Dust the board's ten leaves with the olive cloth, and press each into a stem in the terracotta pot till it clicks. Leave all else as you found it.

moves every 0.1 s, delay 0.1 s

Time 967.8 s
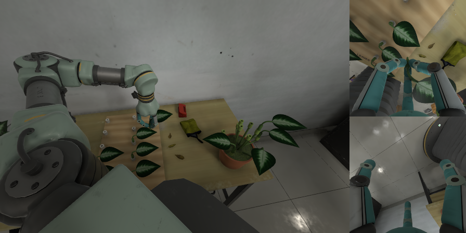C546 R616621207500600500435500576142t500418647i571541647m429541647e608549138 L471622361496600499526502597006t500511646i510494646m491495646e403550343 E540546

L575478502500498499500
L575480502500498499500
L575480502500498499500
L575481502500498499500
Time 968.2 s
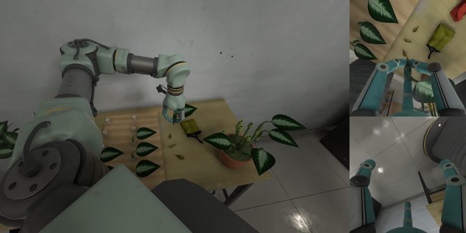C546 R616621207500600500435500576142t500418647i571541647m429541647e608549138 L502614362497600499523502597006t500511646i510494646m491495646e434545358 E540546

L575482502500497499500
L576484503500497498500e576491505
L576486503
L576487503500498498500
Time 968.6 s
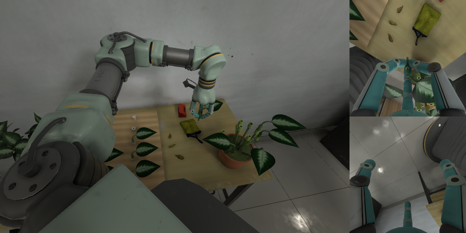C546 R616621207500600500435500576142t500418647i571541647m429541647e608549138 L526609363498600498520503598006t500511646i510494646m491495646e454543360 E540546

L573490502501497498500t500490495i487509492m513506492
L569494502t500488494i485510491m515508491
L561500502501497499500t500487493i483511489m517509489
L552504502500497499500i482511488
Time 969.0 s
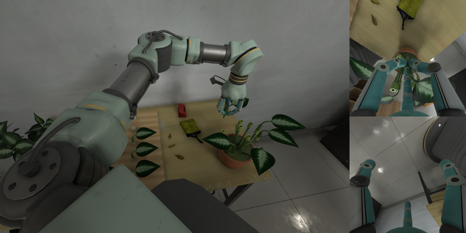C546 R615621207500600500435500576142t500418647i571541647m429541647e607549138 L553606364499600498517502598006t500511646i510495646m491495646e481541357 E540546

L540510502t500487493
L530514502m517509489
L518515501t500491496i488508493m512506493
L509513500
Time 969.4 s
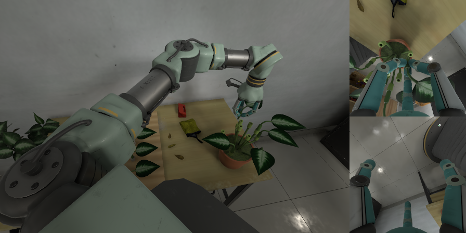C546 R615621207500600500435500576142t500418647i571541647m429541647e607549138 L568610365499600498515503599005t500511646i510495646m491495646e499544350 E540546

L503508500t500491495
L500504500501500499500t500490495i487508492
L499502500
hold
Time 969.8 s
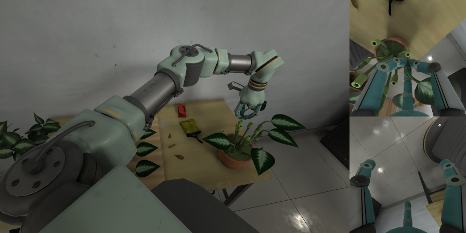C546 R615621207500600500435500576142t500418647i571541647m429541647e607549138 L570614365500600498515502599007t500511646i511495646m491495646e502547349 E540546

hold
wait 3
L497498499
hold
L497498500
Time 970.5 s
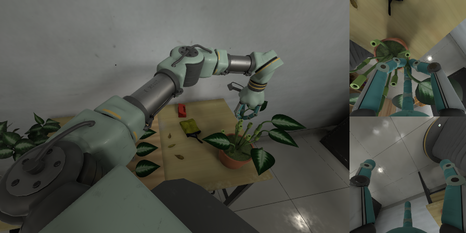C546 R615621207500600500435500576142t500418647i571541647m429541647e607549138 L570614365500600498515502599007t500511646i511495646m490495646e502547349 E540546

hold
hold
L498503499501500500500
L499508499502500501500
L499511499
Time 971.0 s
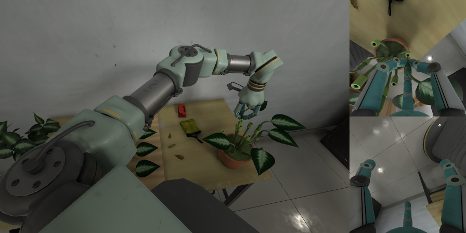C546 R615621207500600500435500576142t500418647i571541647m429541647e607549138 L570614365500600499515501599007t500511646i511495646m490495646e501547349 E540546

L499510499
L498508500
L498507499
L498505500
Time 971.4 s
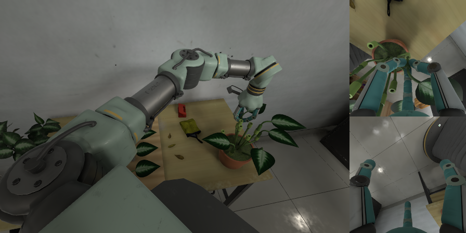C546 R615621207500600500435500576142t500418647i571541647m429541647e607549138 L570618365499600500515500599007t500511646i511495646m490495646e502549349 E540546

hold
hold
hold
L498502499
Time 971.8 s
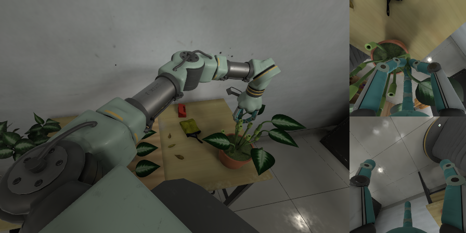C546 R615621207500600500435500576142t500418647i571541647m429541647e607549138 L570620365499600500515500599007t500511646i511495646m490495646e502550349 E540546

L498506499
L498509500
L498509500
L498508500
